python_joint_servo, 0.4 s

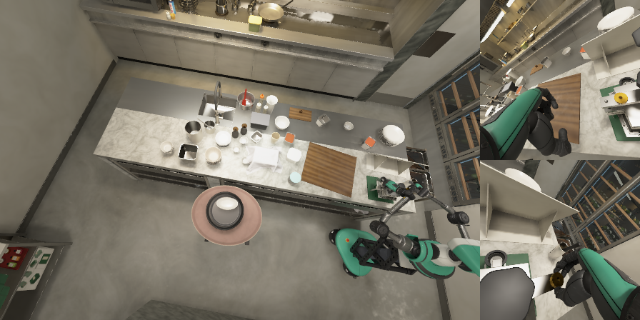R joints 92 -5 -81 65 50 -110 102, 529 69 231, 0 -1 -100, 75 -67 0, 19, tips 7 29 123, 25 63 125, 6 63 124, -11 43 56, -22 42 51. L joints 119 76 -94 112 73 -89 56, 464 358 331, 0 1 -100, -92 -39 0, 26, tips 16 -18 106, 17 -76 107, 6 -43 74, -10 -40 66, -21 -39 59. Torso joints 376. Base. Camera -175 1575 1925, 37 2 -93, 18 -98 5
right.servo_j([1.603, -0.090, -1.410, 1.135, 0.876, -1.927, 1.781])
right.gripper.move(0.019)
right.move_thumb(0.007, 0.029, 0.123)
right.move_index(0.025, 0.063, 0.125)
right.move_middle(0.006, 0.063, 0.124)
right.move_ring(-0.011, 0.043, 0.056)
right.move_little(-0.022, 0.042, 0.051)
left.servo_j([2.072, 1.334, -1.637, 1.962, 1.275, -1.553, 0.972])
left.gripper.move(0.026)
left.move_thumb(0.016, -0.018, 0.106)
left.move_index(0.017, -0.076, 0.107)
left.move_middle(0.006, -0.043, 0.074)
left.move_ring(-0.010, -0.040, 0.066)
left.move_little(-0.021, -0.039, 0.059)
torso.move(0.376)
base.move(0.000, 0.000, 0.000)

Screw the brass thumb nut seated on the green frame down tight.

right.servo_j([1.540, -0.020, -1.332, 1.261, 0.790, -1.862, 1.602])
right.gripper.move(0.005)
right.move_thumb(0.023, 0.054, 0.114)
right.move_index(0.021, 0.051, 0.120)
right.move_middle(0.005, 0.056, 0.121)
right.move_ring(-0.011, 0.044, 0.055)
right.move_little(-0.022, 0.041, 0.051)
left.servo_j([2.072, 1.335, -1.637, 1.955, 1.277, -1.550, 0.965])
left.move_index(0.016, -0.076, 0.108)
left.move_ring(-0.010, -0.040, 0.065)
left.move_little(-0.021, -0.039, 0.058)
torso.move(0.375)
